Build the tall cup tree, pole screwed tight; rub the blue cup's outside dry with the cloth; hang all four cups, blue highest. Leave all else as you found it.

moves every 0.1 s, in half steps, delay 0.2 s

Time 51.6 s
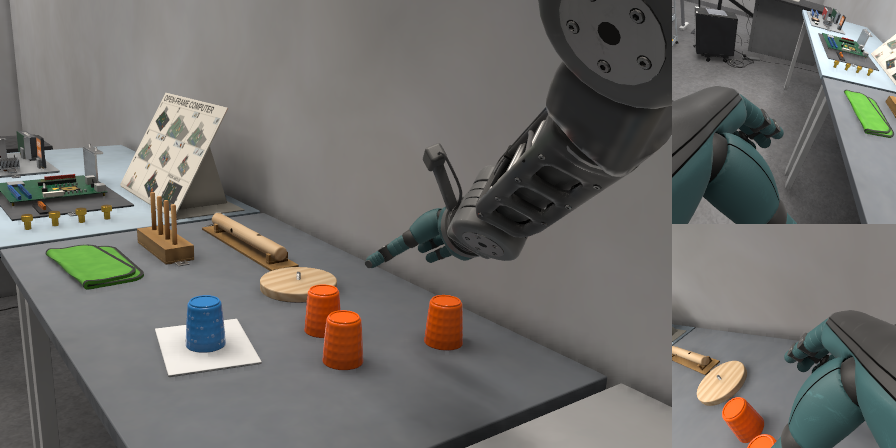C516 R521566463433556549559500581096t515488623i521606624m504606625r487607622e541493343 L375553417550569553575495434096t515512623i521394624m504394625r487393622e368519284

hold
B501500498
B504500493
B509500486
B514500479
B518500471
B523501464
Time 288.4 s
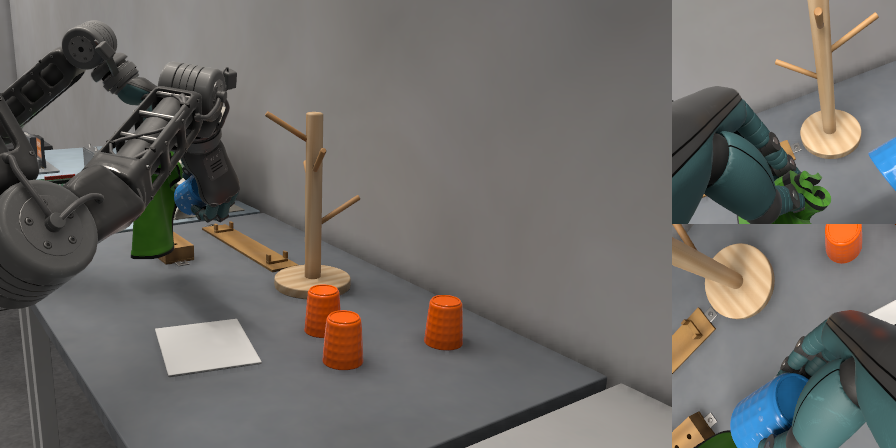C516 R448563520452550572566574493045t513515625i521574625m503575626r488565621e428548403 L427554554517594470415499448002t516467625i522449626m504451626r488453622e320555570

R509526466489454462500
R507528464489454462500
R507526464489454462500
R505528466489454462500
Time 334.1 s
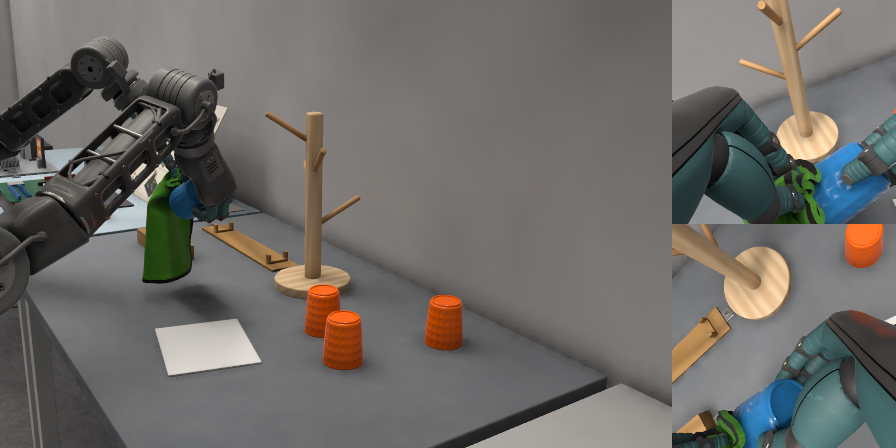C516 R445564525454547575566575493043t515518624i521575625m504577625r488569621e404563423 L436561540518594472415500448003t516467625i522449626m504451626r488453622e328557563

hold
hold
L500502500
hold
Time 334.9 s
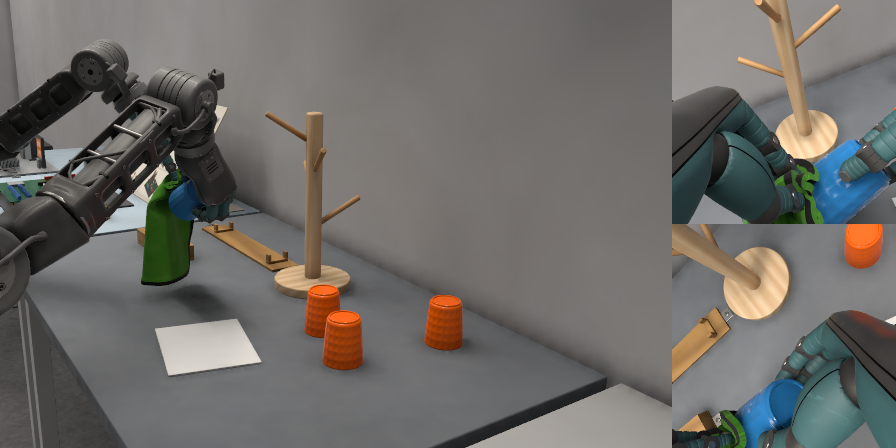C516 R445564525454547575566575493043t515519624i521575625m504577625r488569621e404563423 L436561540518594472415500448003t516467625i522449626m504451626r488453622e328557563

L500502498
hold
R500498500502500498500
R500498500508494490500
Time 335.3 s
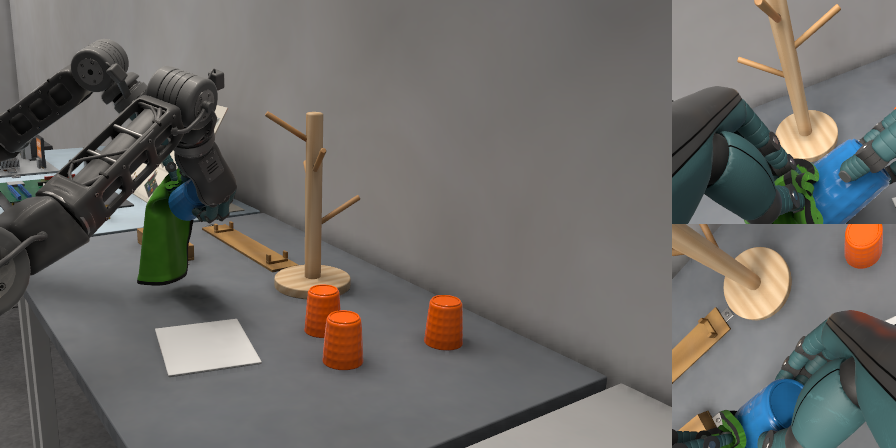C516 R445564525454547575566575493043t515519624i521575625m504577625r488570621e404563423 L436561539518594472415500448003t516467625i522449626m504451626r488453622e328557563

R498498502515488480500
R498500500519480471500
R496498500523476463500
R496498500525474459500 L502502500
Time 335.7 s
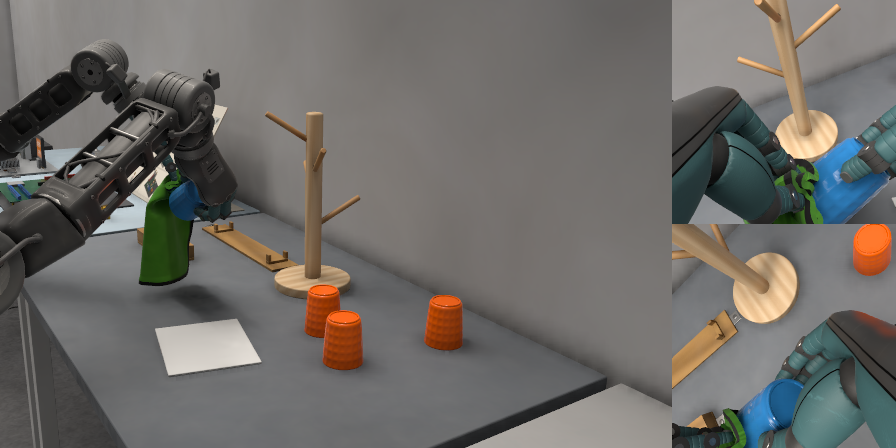C516 R445563525454547575573568502043t515519624i521575625m504577625r488570621e403562418 L436561539518594472415500448003t516467625i522449626m504451626r488453622e328557563

R496498500525474459500
R496502506521480467500
R492506512517486477500
R487510518511490484500
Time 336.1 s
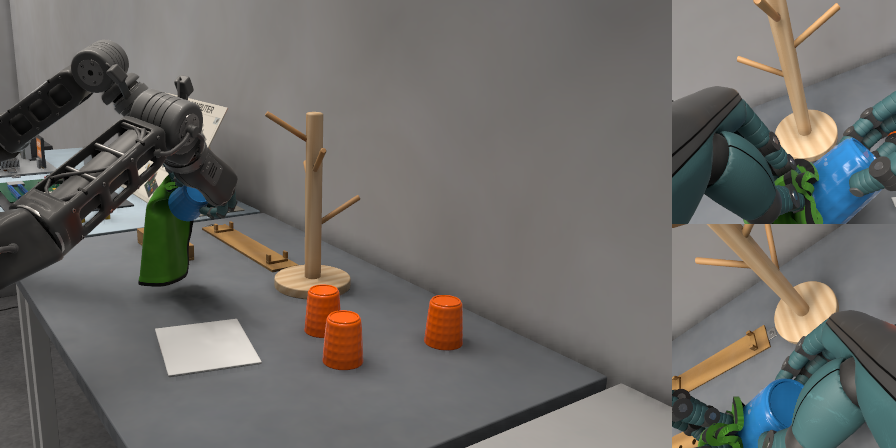C516 R445563525453547575586543527043t515519624i521575625m504577625r488570621e401561408 L436562539518594471415500448003t516467625i522449626m504451626r488453622e328557563

R485510522506492490500
R485510524506494492500 L500502498
R485510524508494490500
R489508516515488478500t504525494m501488498r500497499
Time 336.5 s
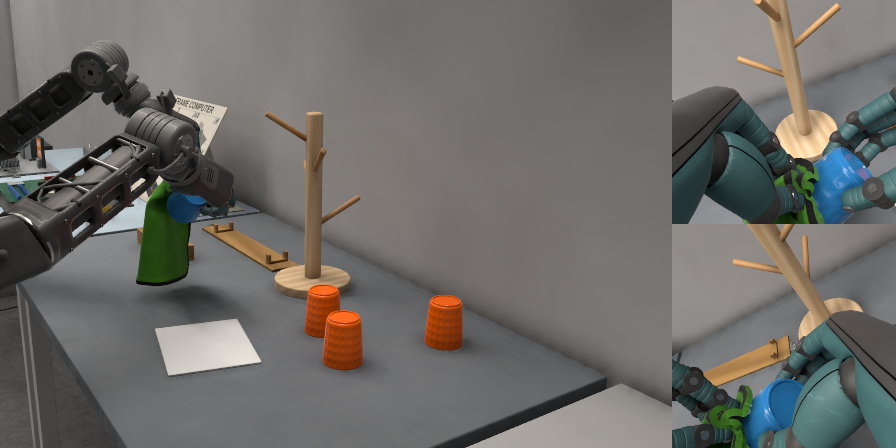C516 R442565529453547575588532535042t514519624i521575625m504577625r488570621e400561407 L436561539518594472415500448003t516467625i522449626m504451626r488453622e328557563

R494502508521480467500
R494502506521478465500t503527493i500484496m500488498
R492504512519482471500
R489506518517484475500
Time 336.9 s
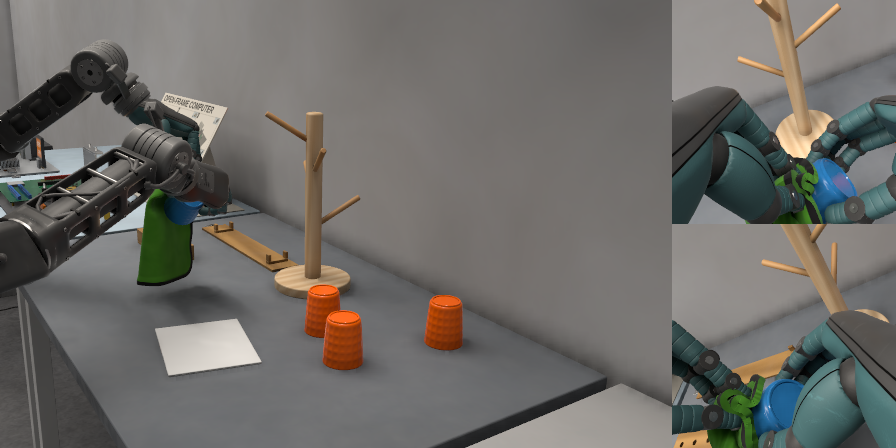C516 R440567532453547575588512547042t515519624i521575625m504577625r488569621e402559403 L436561539518594472415500448003t516467625i522449626m504451626r488453622e328557563

R489504516517482473500 L500502500
R492500508521478467500
R494498504525476463500
R496496502521480469500
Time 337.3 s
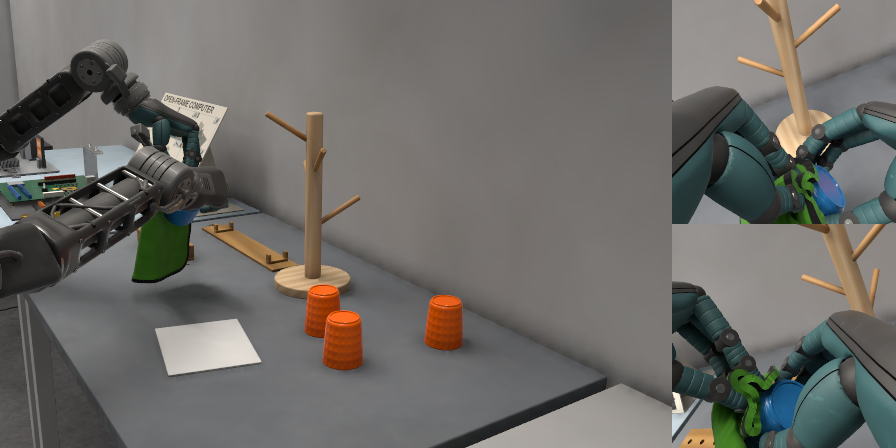C516 R438568534453547575581488558042t513519624i521574625m503577626r487569621e412554398 L436561539518594472415500448003t516467625i522449626m504451626r488453622e328557563

R502496502513488478500 L502502500
R496496508508490486500
R496496502508490486500e612410512
R502496496510492486500
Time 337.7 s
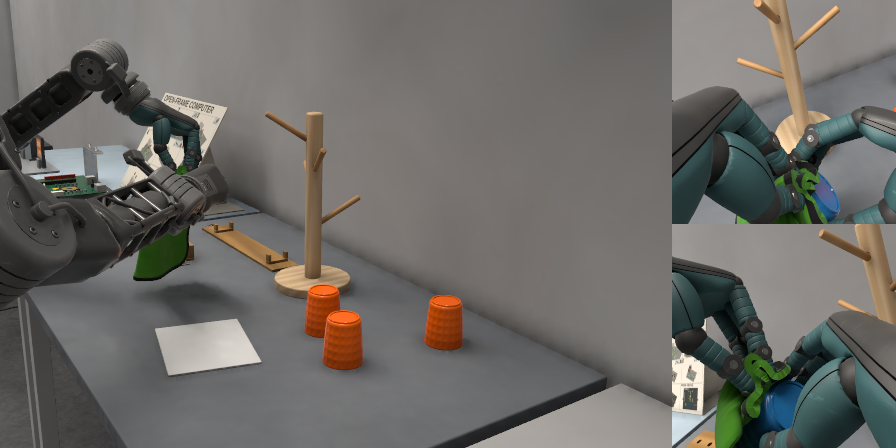C516 R438568535454547575569466564042t513518624i521574625m503577626r487569621e434541395 L436561539518594472415500448003t516467625i522449626m504451626r488453622e328557563

R500496494510490486500 L502502500
R496496494510488486500
R500492492511488484500
R504492492 L502504502500500500500
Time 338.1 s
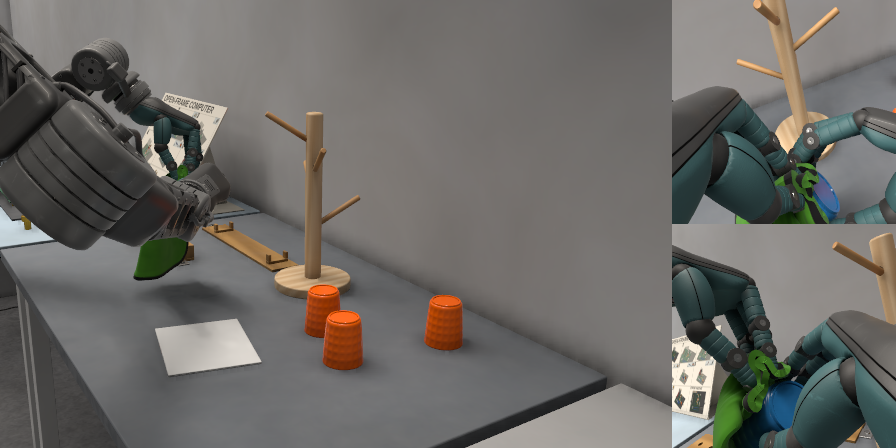C516 R438569534454547575561456565042t514518624i521574625m503576626r487569621e448528398 L436561539518594471415500448002t516467625i522449626m504451626r488453622e328557563

R500494494502496496500
hold
R498496500 L500504506
hold
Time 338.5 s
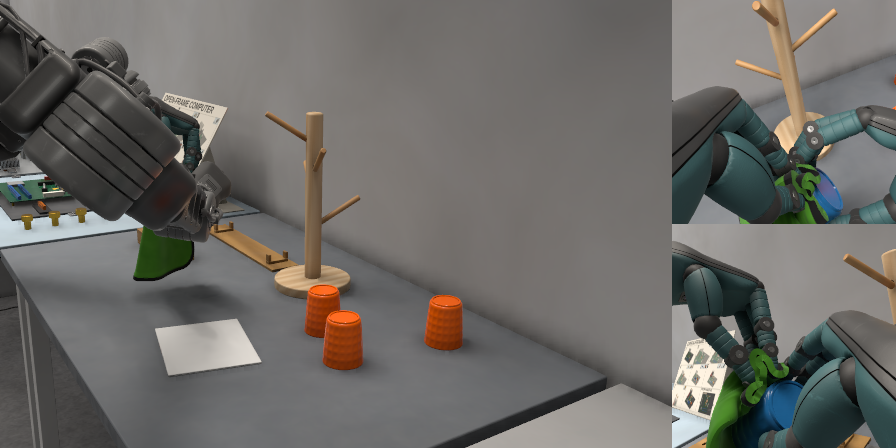C516 R439568533453548575556450567042t514518624i521574625m503576626r487568621e450525399 L436560539518594471414500448002t516467625i522449626m504451626r488453622e328557563

hold
hold
L502504506
hold
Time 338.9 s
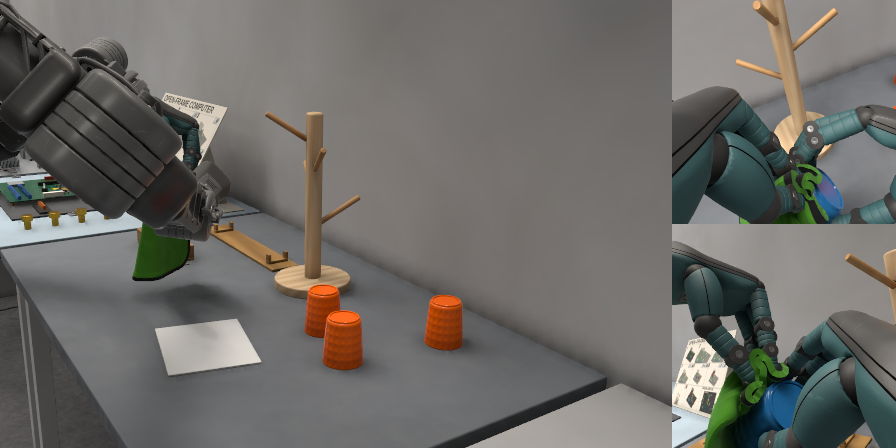C516 R439568533453548574556450567042t514518624i521574625m503576626r487568621e450525399 L436560539518594471414500448002t516467625i522449626m504451626r488453622e328557563

hold
hold
hold
L500504506
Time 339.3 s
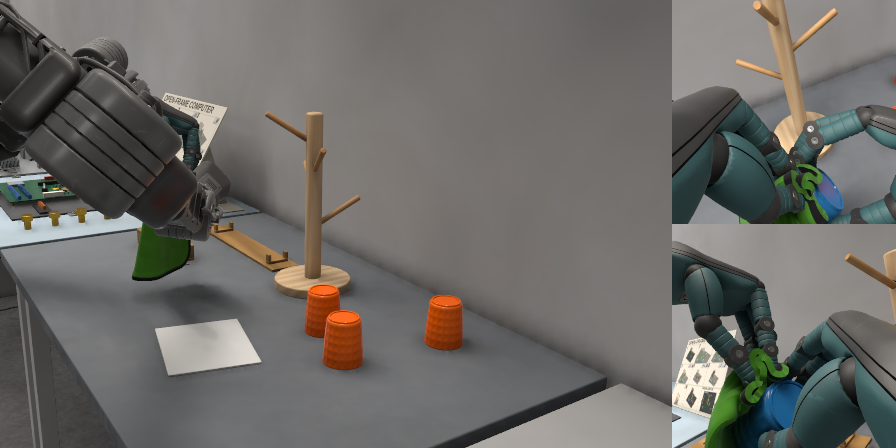C516 R439568533453548575556450567042t514518624i521574625m503576626r487568621e450525399 L436560539518594471414500448002t516467625i522449626m504451626r488453622e328557563

hold
L500502506
L496496514
R500496498502500498500 L489490524
R502496494504500496500 L471488531
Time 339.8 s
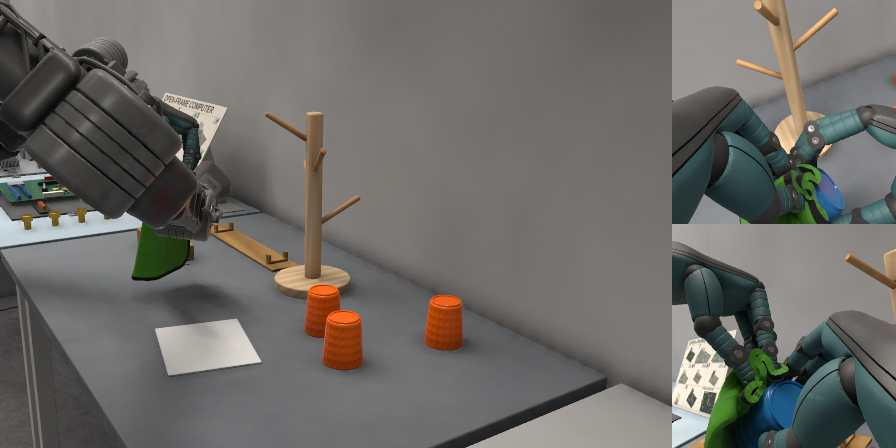C516 R439568533453547575556450567042t514518624i521574625m503576626r487568621e450525399 L436560539518594471414500448002t516467625i522449626m504451626r488453622e328557563

R504494490508498492500t502525494i499485497 L453490532
R504494486508496490500t502520496i499488498m501491498r500499500 L433506530
R506492486506494490500 L421522523
R504496490 L427528514
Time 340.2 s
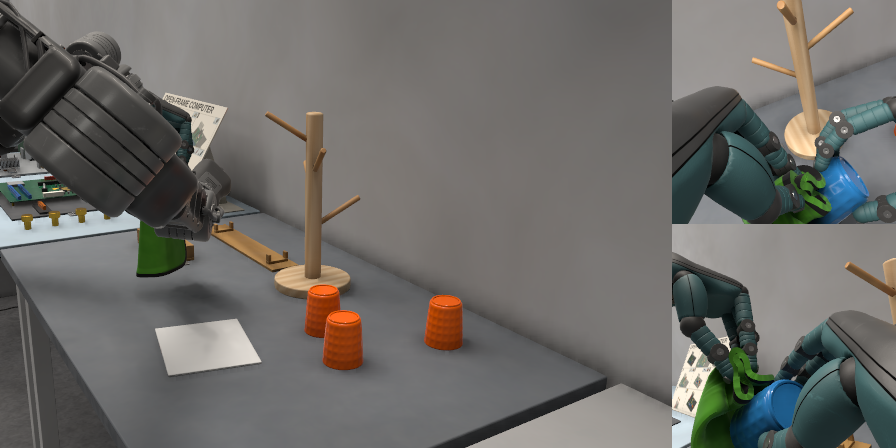C516 R440567531454546576553446565042t515518624i521574625m503576626r487568621e451523398 L429558545518594471415500448003t516467625i522449626m504451627r488453622e319557567

R502500494500498498500 L444522508
L468512505
hold
hold
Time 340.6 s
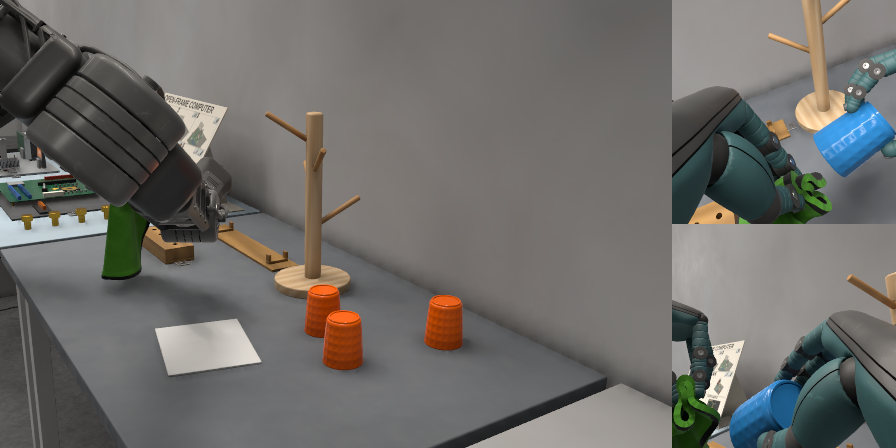C516 R440566530454547576550443565043t515518625i521574625m503576626r487568621e452521398 L415563548518594471415500448003t516467625i522449626m504451627r488453622e304555568

hold
hold
hold
hold
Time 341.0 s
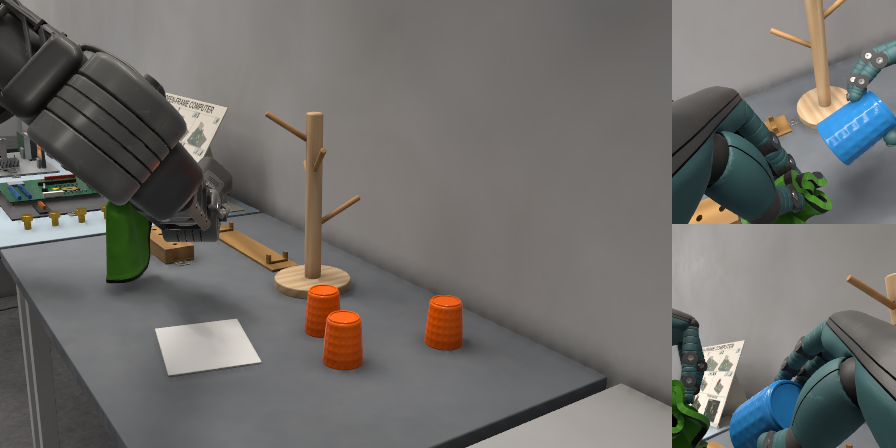C516 R440566530454547576550443565043t515518625i521574625m503576626r487568621e452521398 L415563548518594471415500448003t516467625i522449626m504451627r488453622e304555568

hold
hold
hold
hold
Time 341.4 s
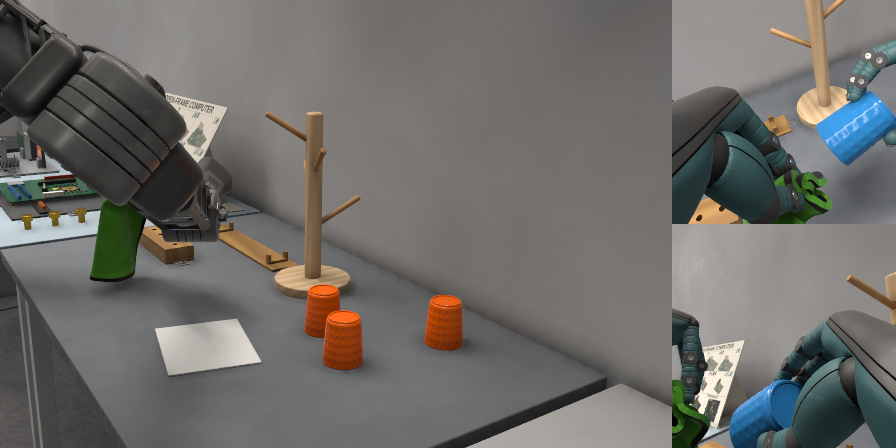C516 R440566530454547576550443565043t515518625i521574625m503576626r487568621e452521398 L415563548518594471415500448003t516467625i522449626m504451627r488453622e304555568

hold
hold
hold
hold
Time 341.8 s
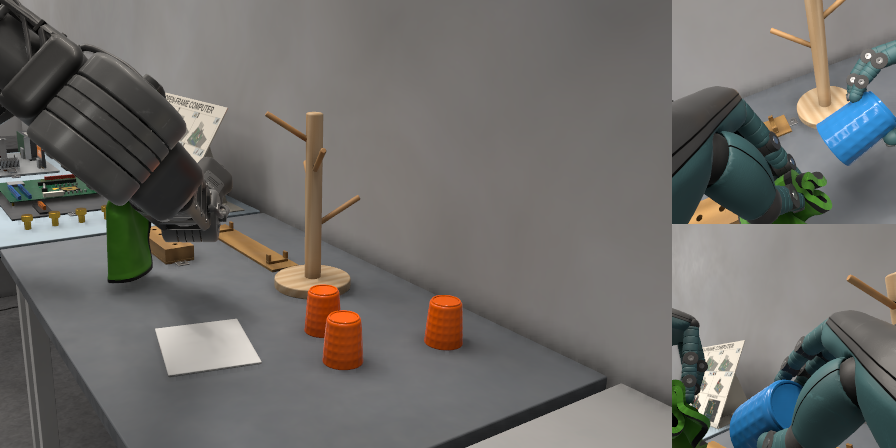C516 R440566530454547576550443565043t515518624i521574625m503576626r487568621e452521398 L415563548518594471415500448003t516467625i522449626m504451627r488453622e304555568

hold
hold
hold
hold
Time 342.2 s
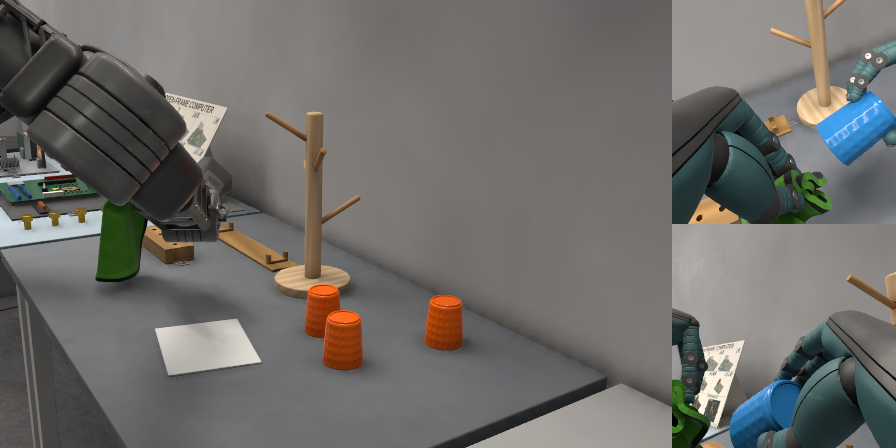C516 R440566530454547576550443565043t515518625i521574625m503576626r487568621e452521398 L415563548518594471415500448003t516467625i522449626m504451627r488453622e304555568

hold
hold
hold
hold
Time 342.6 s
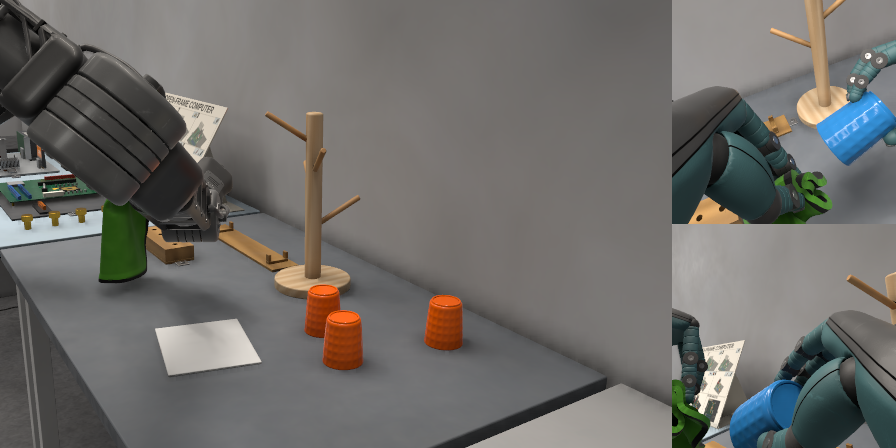C516 R440566530454547576550443565043t515518625i521574625m503576626r487568621e452521398 L415563548518594471415500448003t516467625i522449626m504451627r488453622e304555568

hold
hold
hold
hold
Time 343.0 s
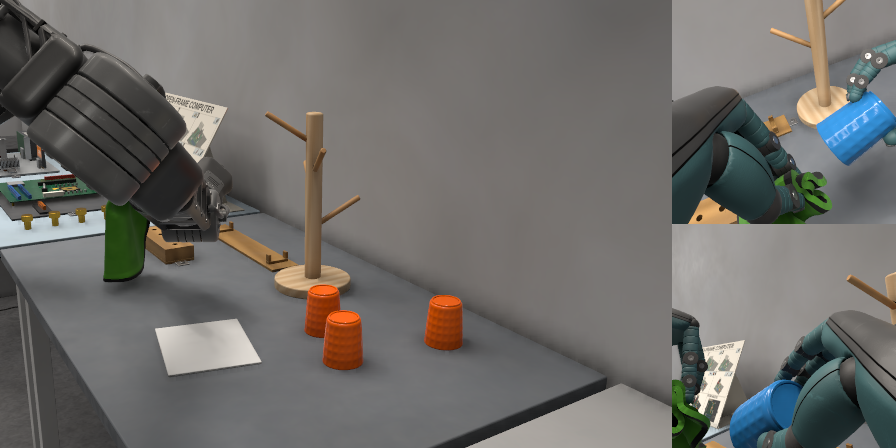C516 R440566530454547576550443565043t515518625i521574625m503576626r487568621e452521398 L415563548518594471415500448003t516467625i522449626m504451627r488453622e304555568

hold
hold
hold
hold
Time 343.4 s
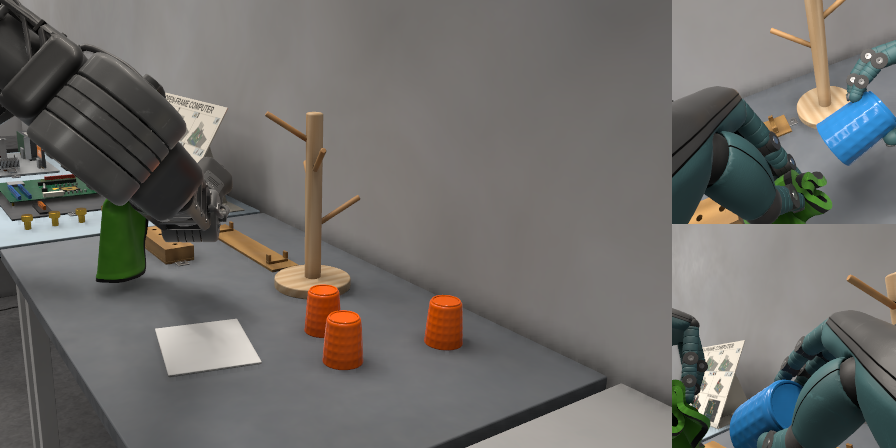C516 R440566530454547576550443565043t515518625i521574625m503576626r487568621e452521398 L415563548518594471415500448003t516467625i522449626m504451627r488453622e304555568

hold
hold
hold
hold
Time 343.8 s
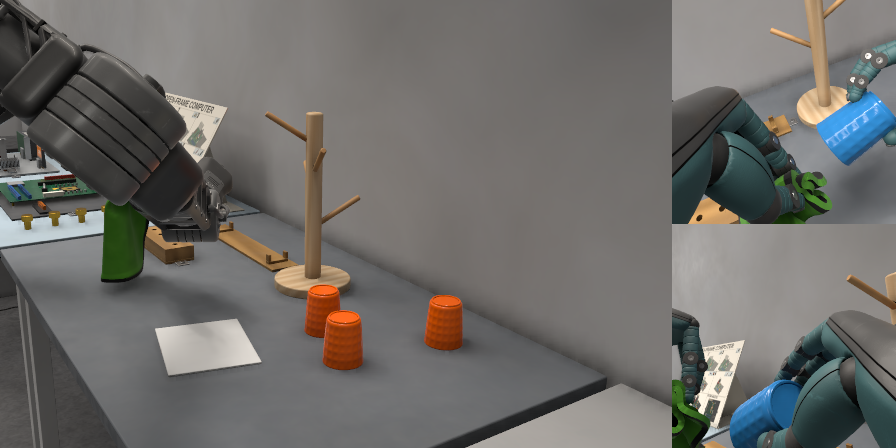C516 R440566530454547576550443565043t515518625i521574625m503576626r487568621e452521398 L415563548518594471415500448003t516467625i522449626m504451627r488453622e304555568

hold
hold
hold
hold
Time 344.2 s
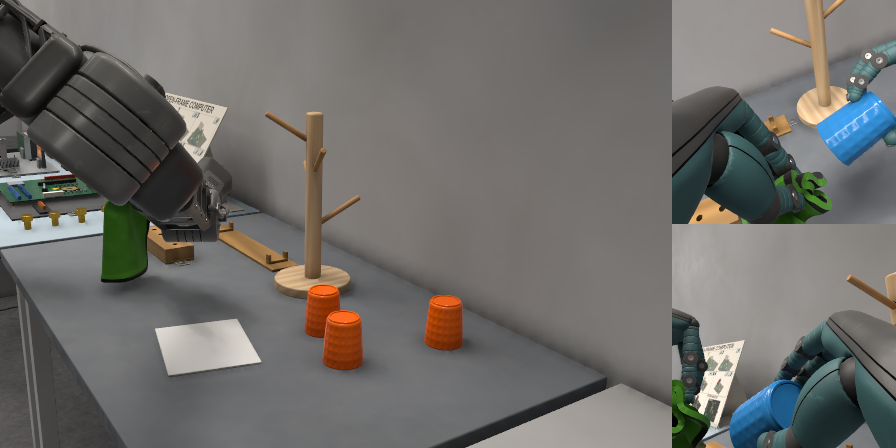C516 R440566530454547576550443565043t515518625i521574625m503576626r487568621e452521398 L415563548518594471415500448003t516467625i522449626m504451627r488453622e304555568

hold
hold
hold
hold
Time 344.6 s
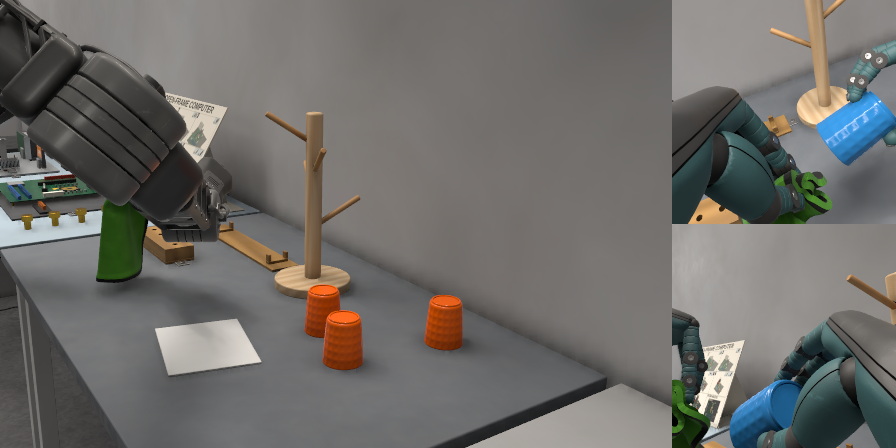C516 R440566530454547576550443565043t515518625i521574625m503576626r487568621e452521398 L415563548518594471415500448003t516467625i522449626m504451627r488453622e304555568

hold
hold
R502490504496504492500 L491502522504498502500
R502482506494510486500 L483504541506496506500
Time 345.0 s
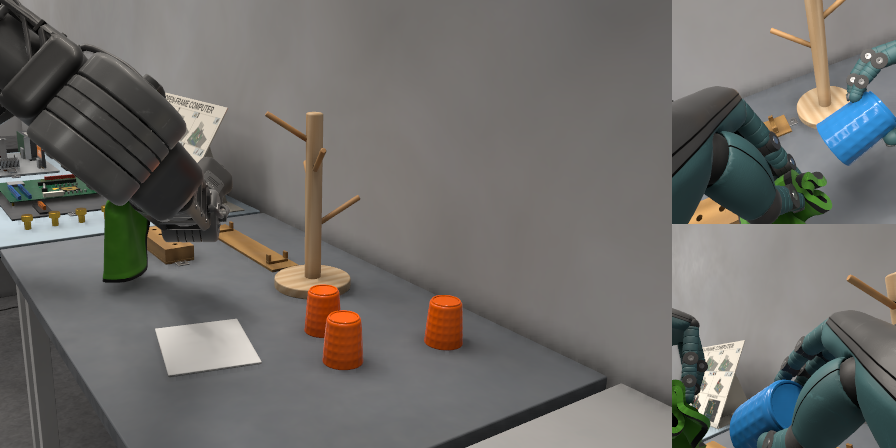C516 R440566530454547576550443565043t515518625i521574625m503576626r487568621e452521398 L415563548518594471415500448003t516467625i522449626m504451627r488453622e304555568

R502480506492510486500 L480506545508496506500e481482523
R500486504494508490500 L485504535506496504500e485484520
R504486504494508490500 L489504530506496504500
R502488504494508490500e468532487 L489504528506498504500
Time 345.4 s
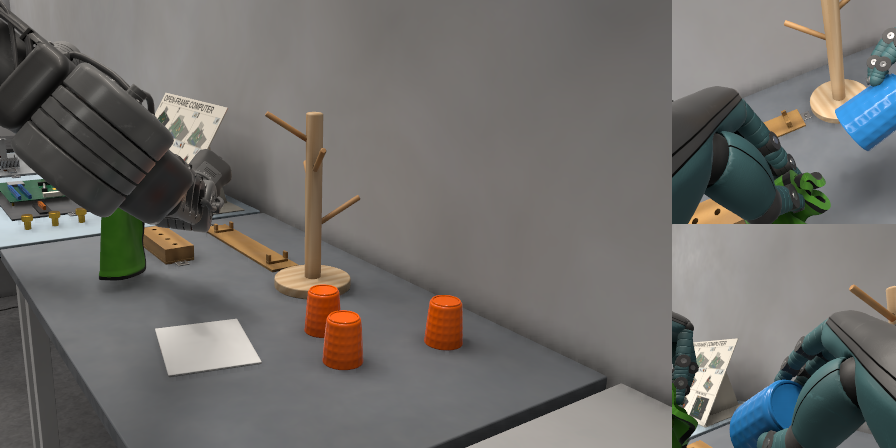C516 R441563531462553576548441565043t515518625i521574625m503576626r487568621e448524394 L412564555515596476416500446003t516467625i522449626m504451627r488453622e300552572

R494484510496506490500e452552492 L487504530506498504500
R494484512496504490500e420582495 L487502530504498504500
R498484506494506488500e378608502 L485504537506496504500
R508480500491514484500t502522495r500498500e357610517 L476506553510494506500
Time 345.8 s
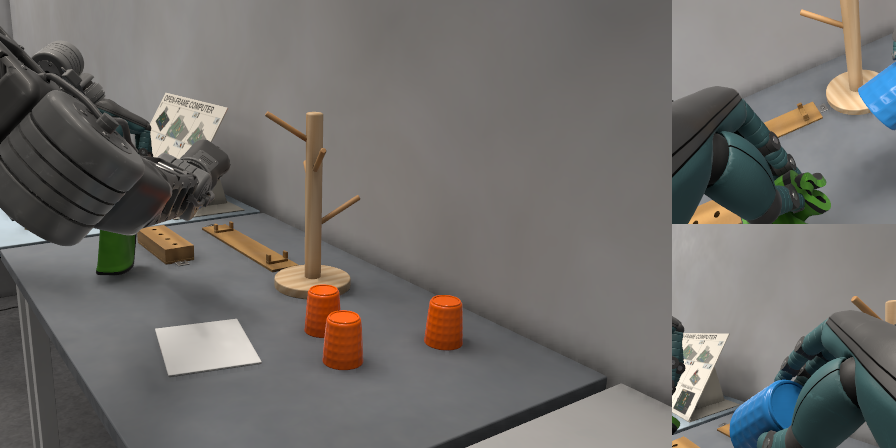C516 R441560532469558575547440565043t515518625i521574625m503576626r487568621e437536392 L410565561513597479417499444003t516467625i522449626m504451627r488453622e298550574

R512474500487520478500t502525494i499486497m501490498 L468508569514492508500
R512468506485522473500t502524494 L457510579516492511500
R508462512483522469500t501521496i499488498m501491498 L445510580516492513500
R504460514483522467500 L428516568516490513500
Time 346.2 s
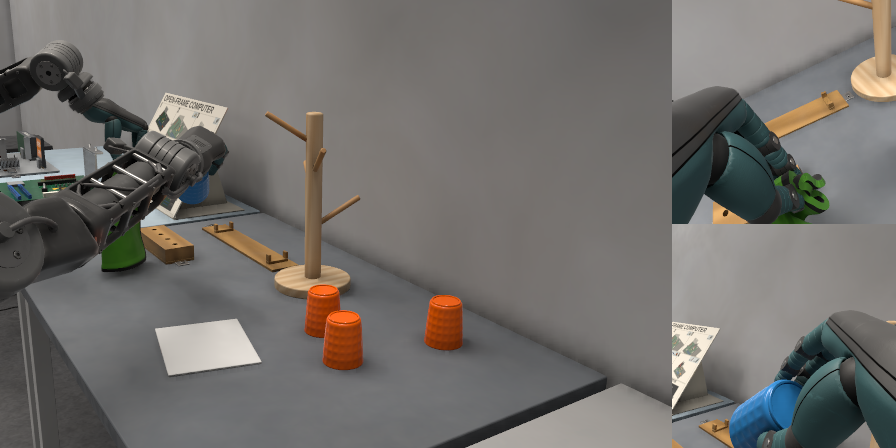C516 R442556533483566573545439566042t515518624i521574625m503576626r487567621e412554398 L404566573509599487419499441003t515467625i522449626m504451627r488453622e292545578

R502460514481522467500i499487498r500498500 L416524547516490511500
R502460512481522467500i499488498 L426548511512494508500
R502460514481522467500 L445572480508496506500
R504460514483522467500e482512555 L467588457
